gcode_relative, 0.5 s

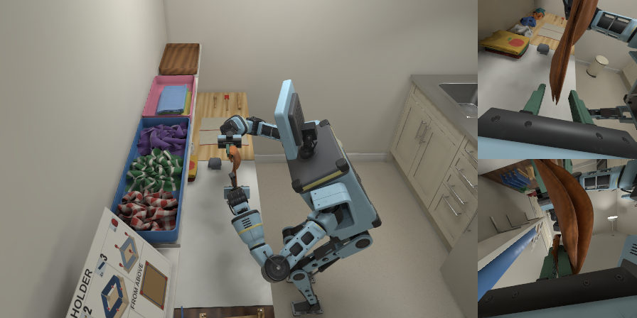R 484 -13 390, 0 100 0, -100 0 2, 5. L 457 44 233, -1 -85 -52, -100 1 1, 46. Base. Camera 516 1232 1348, -5 -78 -62, -100 4 2

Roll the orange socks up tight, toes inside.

T1 G91 G1 X0.0 Y0.0 Z0.0 A0.0 B0.0 C0.0 S6.5
T2 G91 G1 X-1.0 Y-12.1 Z-7.0
